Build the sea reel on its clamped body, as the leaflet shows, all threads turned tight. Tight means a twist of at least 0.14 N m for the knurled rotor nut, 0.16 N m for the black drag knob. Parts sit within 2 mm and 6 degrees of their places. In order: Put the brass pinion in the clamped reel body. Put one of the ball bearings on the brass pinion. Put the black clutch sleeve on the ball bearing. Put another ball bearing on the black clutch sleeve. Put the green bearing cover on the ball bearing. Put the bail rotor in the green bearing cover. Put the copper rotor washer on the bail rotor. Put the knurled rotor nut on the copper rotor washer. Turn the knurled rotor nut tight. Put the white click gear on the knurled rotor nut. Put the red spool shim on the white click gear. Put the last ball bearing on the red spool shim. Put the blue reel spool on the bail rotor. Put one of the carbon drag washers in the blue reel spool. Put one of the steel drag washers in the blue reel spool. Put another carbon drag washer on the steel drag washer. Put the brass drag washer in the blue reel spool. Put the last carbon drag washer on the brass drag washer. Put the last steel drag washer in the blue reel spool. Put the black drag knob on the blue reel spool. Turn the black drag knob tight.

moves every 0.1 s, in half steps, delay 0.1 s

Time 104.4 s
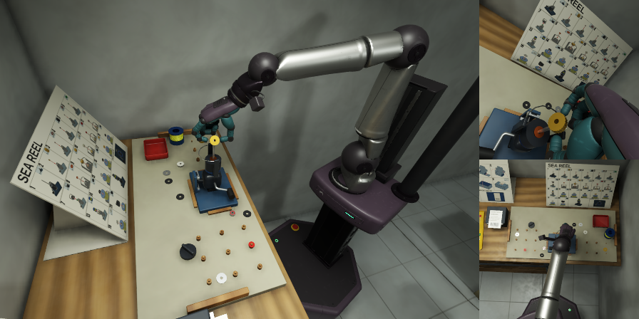C540 R495605392500600500401500490019t517524607i517570607m507544573r490540564l478540557e608537412

hold
hold
Rl501499501
R502494501
R503488499
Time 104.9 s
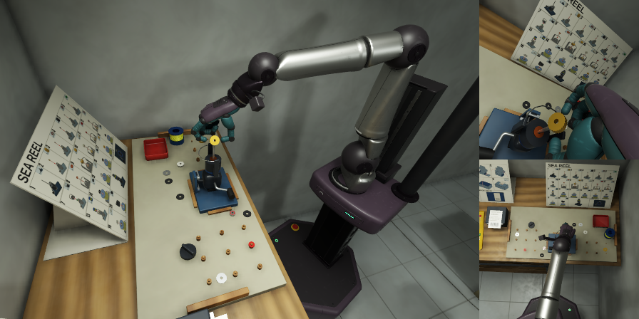C540 R495605392500600500401500490023t517521606i517573607m506543574r490540566l479539560e608537412

R504482495506500502500
R504478491514500503500
R504480489523498507500
R503484486532498510500
